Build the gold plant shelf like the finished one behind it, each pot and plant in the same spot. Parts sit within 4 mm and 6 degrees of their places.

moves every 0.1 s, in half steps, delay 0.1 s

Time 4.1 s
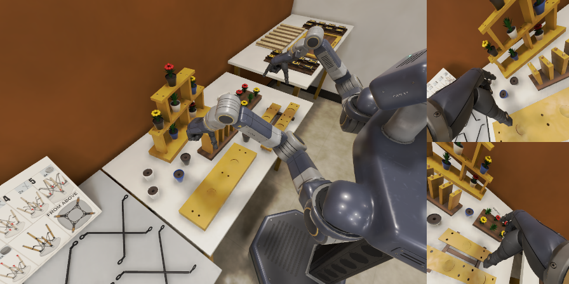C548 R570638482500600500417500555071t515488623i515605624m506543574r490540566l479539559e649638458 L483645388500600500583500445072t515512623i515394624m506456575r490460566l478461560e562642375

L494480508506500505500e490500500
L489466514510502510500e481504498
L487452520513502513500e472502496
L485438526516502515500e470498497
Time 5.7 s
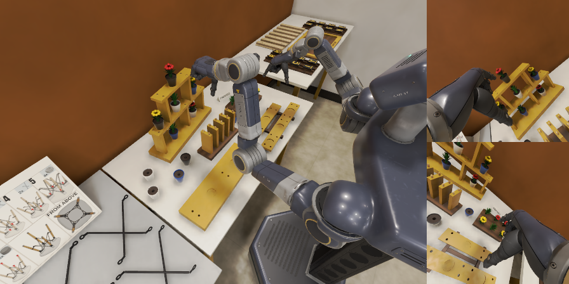C548 R570638482500600500417500555071t515488623i515605624m506543574r490540566l479539559e650638458 L486603423470589534557545431072t515512623i515394624m506456575r490460566l478461560e524641363

L516558528485510491500e446496456
L508570516483506487500e448492455
L500578507481502483500e454494455
L494580498481498483500e460494457
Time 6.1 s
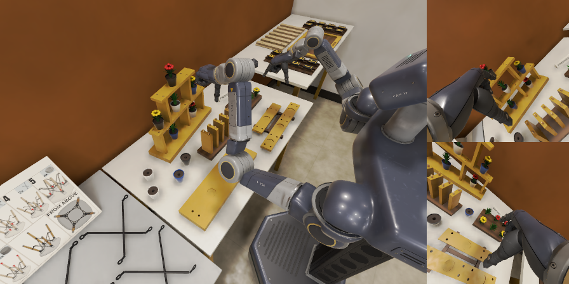C548 R570638482500600500417500555071t515488623i515605624m506543574r490540566l479539559e650638458 L489617429479595523556531423072t515512623i515394624m506456575r490460566l478461560e512640353

L490580490481496483500e465492460
L488576486482494481500e469492461
L486566482485492483500e474490468
L487556480487492485500e481494473
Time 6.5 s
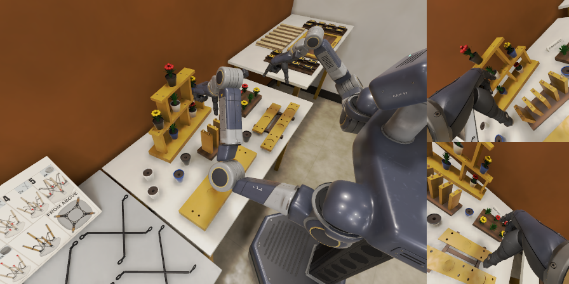C548 R570638482500600500417500555071t515488623i515605624m506543574r490540566l479539559e650638458 L487635427491599508562512422072t515512623i515394624m506456575r490460566l478461560e504639344

L489546481489494489500e486496479
L492534484492494491500e489496484
L494520488495496494500e493496490
L498508493
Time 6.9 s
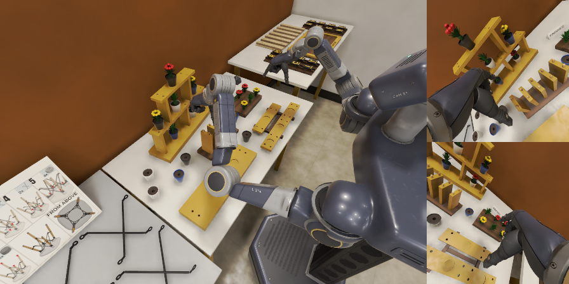C548 R570638482500600500417500555071t515488623i515605624m506543574r490540566l479539559e650638458 L485644423499600500566501425072t515512623i515394624m506456575r490460566l478461560e501638339

hold
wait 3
L501498496
L502498494
hold
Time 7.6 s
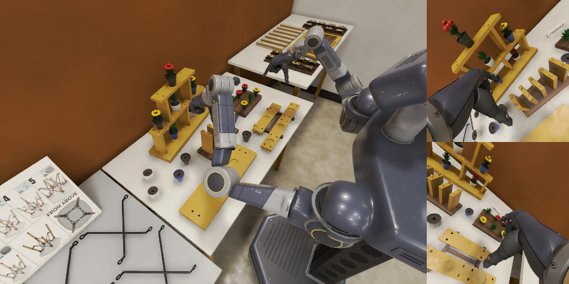C548 R570638482500600500417500555071t515488623i515605624m506543574r490540566l479539559e650638458 L485645423500600500566500425072t515512623i515394624m506456575r490460566l478461560e500638338

hold
hold
L500512497500494500500t500492502i500508502
L501528496500490500500t500493502i500507502l500500499
L502544497500486500500t500479504i500520504m500500498r500500498l501499498
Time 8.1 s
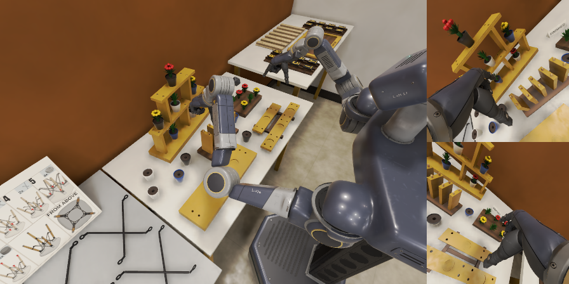C548 R570638482500600500417500555071t515488623i515605624m506543574r490540566l479539559e650638458 L485646423500600500568500426069t515511623i515396624m506456575r490460566l478461560e500638338

L500554497500482500500t500496500i500505500m500500499r500500499l501500500
L501550498500482500500
L501542498500484500500t500505498m500500501r500500501l500500501
L501528498502490501500t500498500i500502500
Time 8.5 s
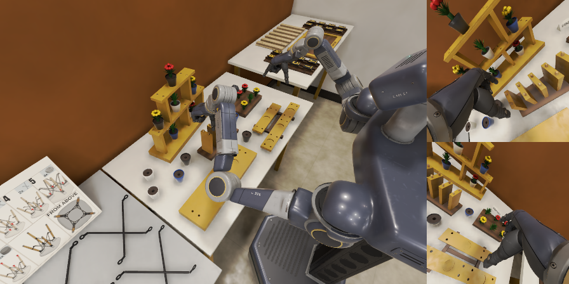C548 R570638482500600500417500555071t515488623i515605624m506543574r490540566l479539559e650638458 L485657423500600500576500435053t515500625i515408626m506456573r490460565l479461560e502645337

L501518496502494501500t500479501i500521501m500500498r500500498l500500498
L501508496t500495501i500505501m500500499r499500500l500500499
Lt500488500i500511500m500500498r500500498l500500498
Lt500511498i500486498m500500502r500500501l500500501
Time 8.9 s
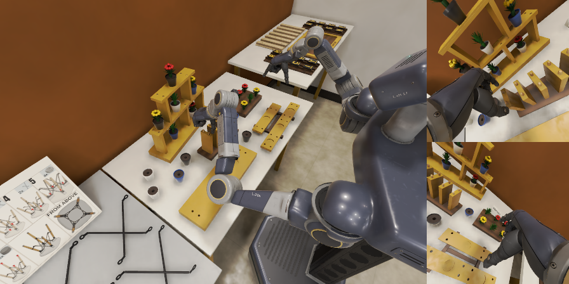C548 R570638482500600500417500555071t515488623i515605624m506543574r490540566l479539559e650638458 L485661423500600500580500439036t515489626i515419627m506456573r490460565l479461559e503648337

hold
Li500488499
L500500497t500497500i500503500
L500516497500498500500t500494500i500505500
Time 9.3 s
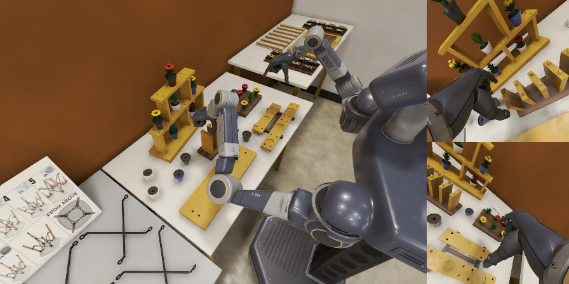C548 R570638482500600500417500555071t515488623i515605624m506543574r490540566l479539559e650638458 L485661423500600500580500439052t515499624i515406625m506456574r490460566l479461559e503648337

L500532497
L500540497t500496500i500504500e502516491
L500538497500500500500t500496500i500505500
L501530496t500496500i500505500
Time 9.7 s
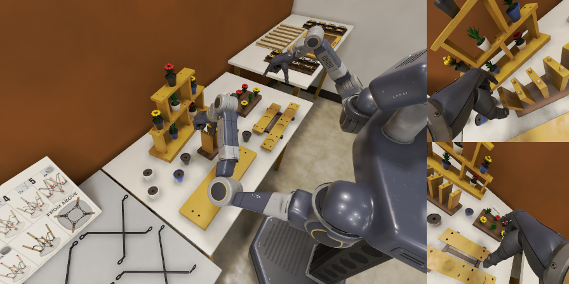C548 R570638482500600500417500555071t515488623i515605624m506543574r490540566l479539559e650638458 L485666423500600500580500440044t515493624i515411625m506456575r490460566l479461560e503651336

L501518496t500496500i500505500
L501508496t500496500i500505500
Lt500496500i500505500
Lt500498500i500502500
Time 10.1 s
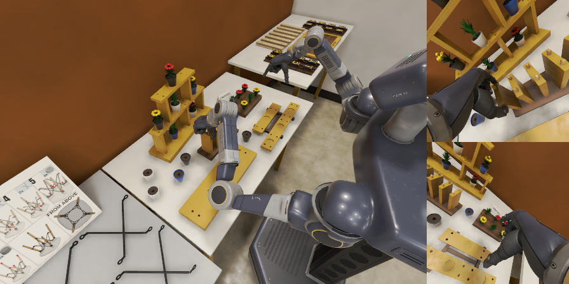C548 R570638482500600500417500555071t515488623i515605624m506543574r490540566l479539559e650638458 L485672422500600500580500440037t515489624i515418625m506456575r490460566l479461560e504653334

Lt500491499i500509499m500500498r500500498l500500499
Lt501484498i501516498m500500497r500500497l501500497
Lt501482498i502519498m500500497
Lt501480497i502520497m500500497r500500497l501499497
Li502520497m500500497r500500497l501500497
Lm500500497l500500498
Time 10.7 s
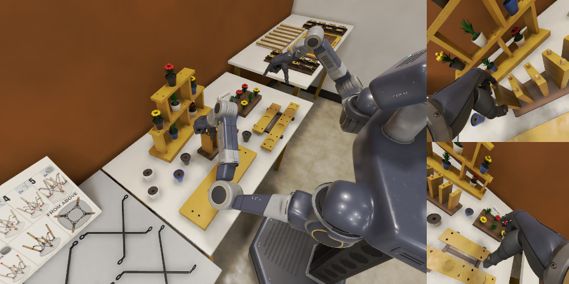C548 R570638482500600500417500555071t515488623i515605624m506543574r490540566l479539559e650638458 L485672422500600500580500440034t515488624i515420625m506456571r490460563l479461556e504653334

Lm500500497r500500497l500500498
hold
Lm500500497r500499497l500499498
L501496498
L501484498m500500497l500499498
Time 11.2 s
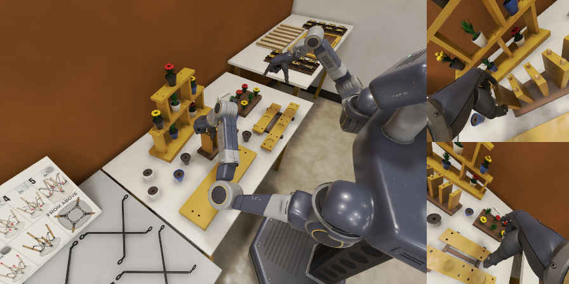C548 R570638482500600500417500555071t515488623i515605624m506543574r490540566l479539559e650638458 L485672422500600500580500440034t515487624i515420625m506456567r490460558l479460553e504653334

L501468496r499499499
L498454483
L496448466m500499499r500499499l500499499
L493464440500498500500
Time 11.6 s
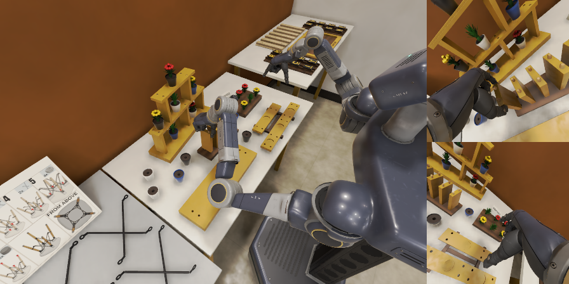C548 R570638482500600500417500555071t515488623i515605624m506543574r490540566l479539559e650638458 L485666421500600500580500440034t515487624i515420625m506456564r490459557l478459551e503651335

L491486417e481516443
L487496405r499498499e484526429
L487496399e488526427
L488496395498498499500e493528424
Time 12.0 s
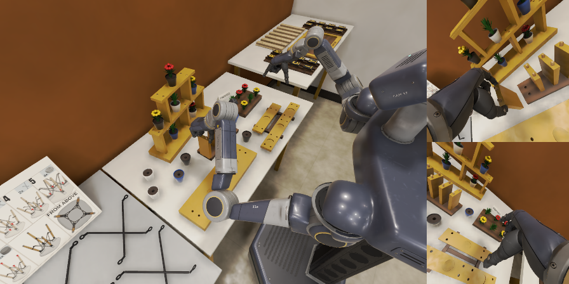C548 R570638482500600500417500555071t515488623i515605624m506543574r490540566l479539559e650638458 L483662408499600500581500441034t515487624i515420625m506455563r490458556l478458551e499653324

L488496395e498528423
L488496395e504526422
L487496392500498500500e508526423
L486496391e514526423
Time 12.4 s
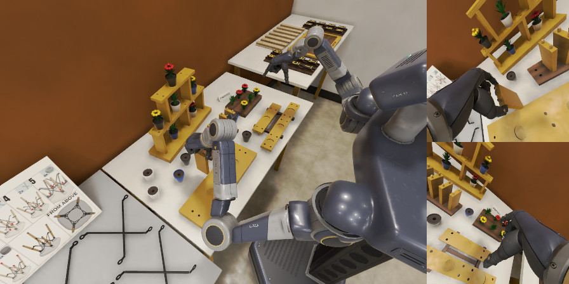C548 R570638482500600500417500555071t515488623i515605624m506543574r490540566l479539559e650638458 L480661383500600500581500442034t515487624i515420625m506455563r489457555l478458551e499659307

L487496392
L487496392498498499500e521512417
L486496396e517492402
L489496409e517478399
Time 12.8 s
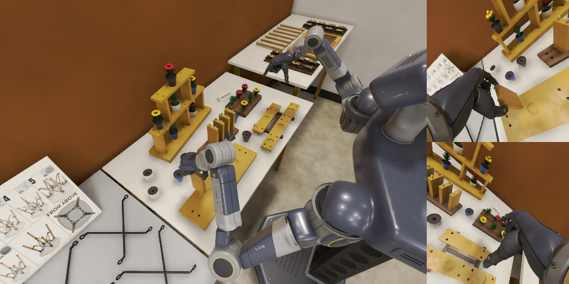C548 R570638482500600500417500555071t515488623i515605624m506543574r490540566l479539559e650638458 L477660359500600500582500443034t515487624i515420625m506455563r489457555l478458551e503664289

L492496426e520476412
L495498448e518486443
L497498468
L499498484
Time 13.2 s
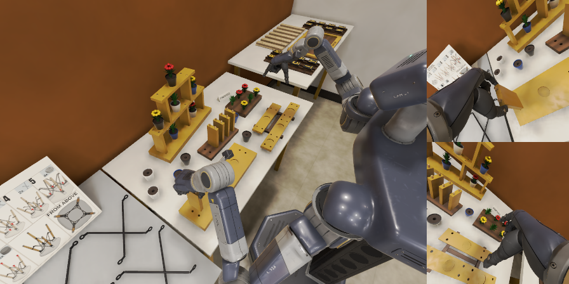C548 R570638482500600500417500555071t515488623i515605624m506543574r490540566l479539559e650638458 L475660343500600500582500443034t515487624i515420625m506455563r489457555l478458551e507661270

hold
hold
hold
hold
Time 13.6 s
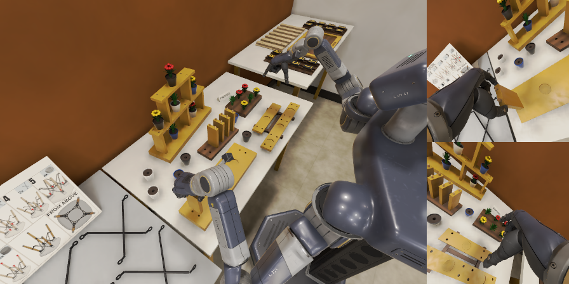C548 R570638482500600500417500555071t515488623i515605624m506543574r490540566l479539559e650638458 L474660341500600500582500443034t515487624i515420625m506455563r489457555l478458551e508661269

hold
hold
L500500500
hold
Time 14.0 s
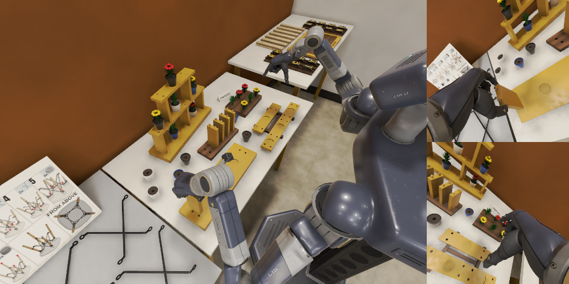C548 R570638482500600500417500555071t515488623i515605624m506543574r490540566l479539559e650638458 L474660341500600500582500443034t515487624i515420625m506455563r489457555l478458551e508661269

hold
hold
L504512498499498502500
L505524496496496502500
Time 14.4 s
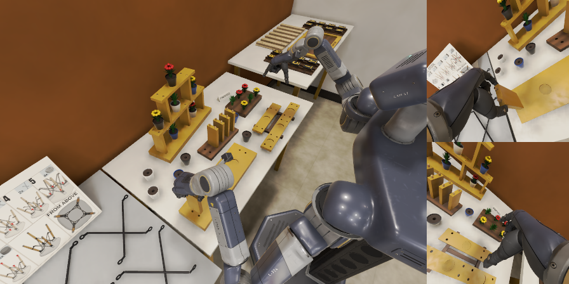C548 R570638482500600500417500555071t515488623i515605624m506543574r490540566l479539559e650638458 L474660341500600499582500443034t515487624i515420625m506455563r489457555l478458551e508661269

L502528497
L501526498t502480497
L501520498
L502518497
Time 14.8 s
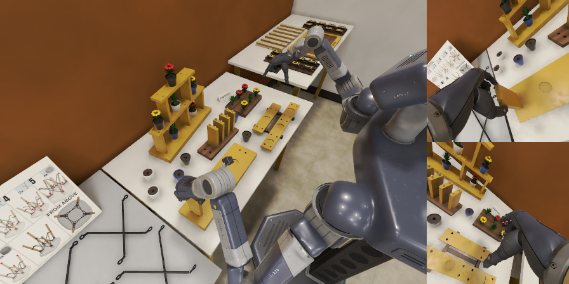C548 R570638482500600500417500555071t515488623i515605624m506543574r490540566l479539559e650638458 L475666341499600498583500444035t515488624i515421625m506455563r489457555l478458551e511665269

hold
hold
hold
hold
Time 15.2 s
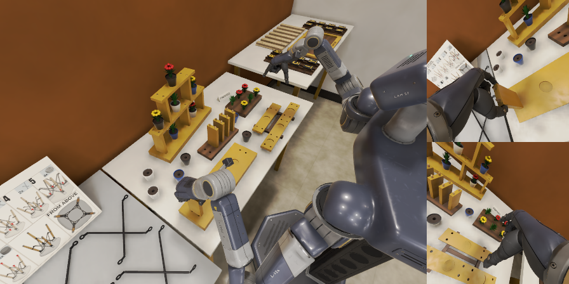C548 R570638482500600500417500555071t515488623i515605624m506543574r490540566l479539559e649638458 L475667341499600498583500445035t515488624i515421625m506455563r489457555l478458551e512666269

L501500498
L501492498
L501476498500500500500
L501462498
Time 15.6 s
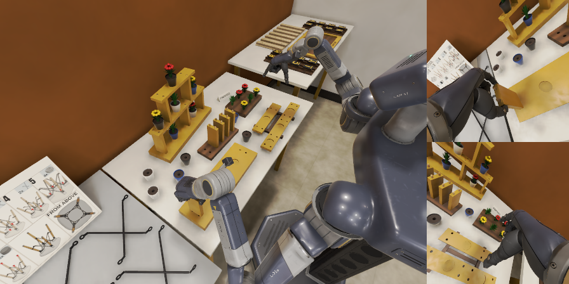C548 R570638482500600500417500555071t515488623i515605624m506543574r490540566l479539559e649638458 L475666341499600498583499444035t515488624i515421625m506455563r489457555l478458551e511665269

L501464498e479470501
L501474498
L501486498
hold
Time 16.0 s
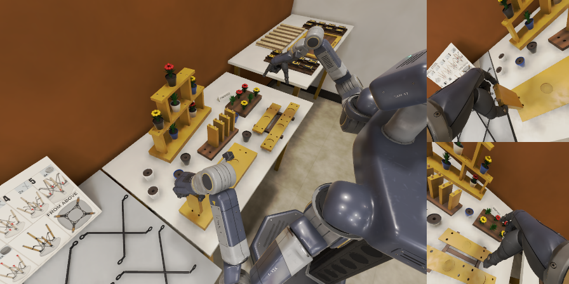C548 R570638482500600500417500555071t515488623i515605624m506543574r490540566l479539559e650638458 L475659341499600498583500445035t515488624i515421625m506455563r489457555l478458551e507660269

hold
L503508500499498502500
L504518501496498505500
L504526501
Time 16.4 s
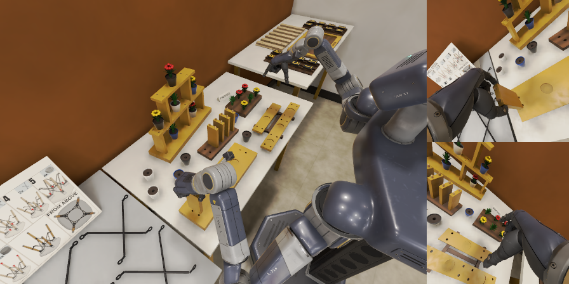C548 R570638482500600500417500555071t515488623i515605624m506543574r490540566l479539559e650638458 L475661341498600497584500445035t515488624i515421625m506455563r489457555l478458551e507660270

L503528500500500503500
L501526498
L501520498
L501514498
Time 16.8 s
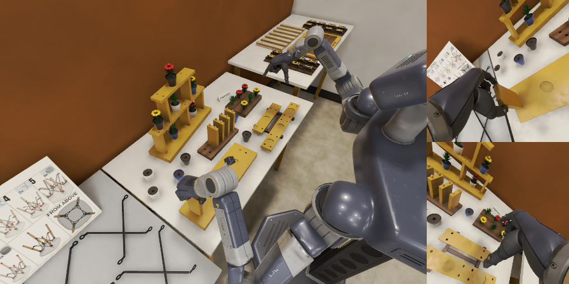C548 R570638482500600500417500555071t515488623i515605624m506543574r490540566l479539559e650638458 L475667341496600497584501445035t515488624i515421625m506455563r489457555l478458551e510665269

L503512500
hold
L501510498
hold
hold
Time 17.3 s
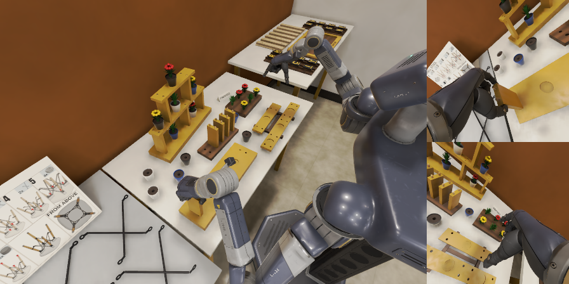C548 R570638482500600500417500555071t515488623i515605624m506543574r490540566l479539559e649638458 L475667341496600497584502445034t515487624i515420625m506455563r489457555l478458551e511666269

L502502497
L502494497
L502478497
L502462497
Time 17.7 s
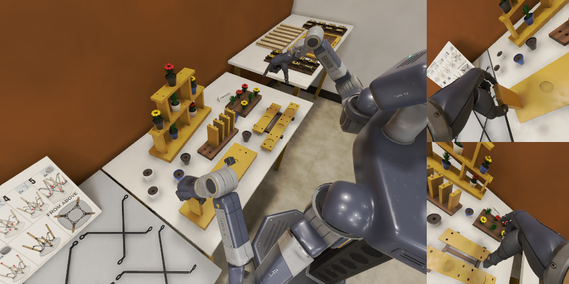C548 R570638482500600500417500555071t515488623i515605624m506543574r490540566l479539559e649638458 L475667341496600497584501445034t515487624i515420625m506455563r489457555l478458551e511665269

L501464498
L501476498
L501486498
Le495490496
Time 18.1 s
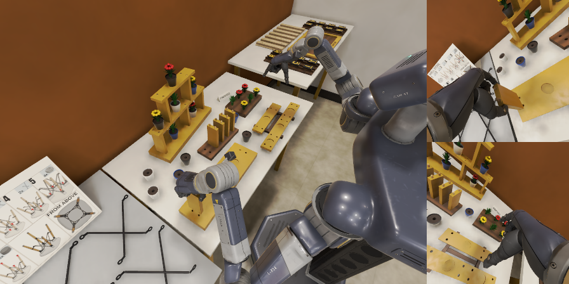C548 R570638482500600500417500555071t515488623i515605624m506543574r490540566l479539559e650638458 L475660341496600497584501445034t515488624i515420625m506455563r489457555l478458551e507661270

hold
hold
L501514498500502503500
L501530498501502506500
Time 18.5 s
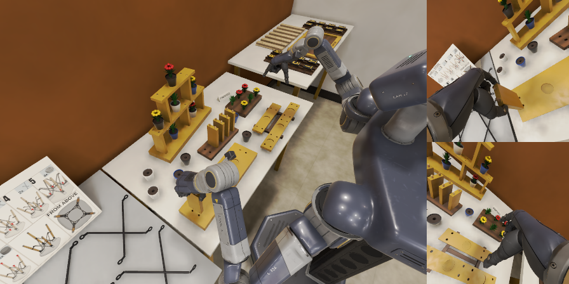C548 R570638482500600500417500555071t515488623i515605624m506543574r490540566l479539559e649638458 L475660341496600497584501445034t515488624i515420625m506455563r489457555l478458551e507660270

L501534498
L501530498
L501522498
L501514498
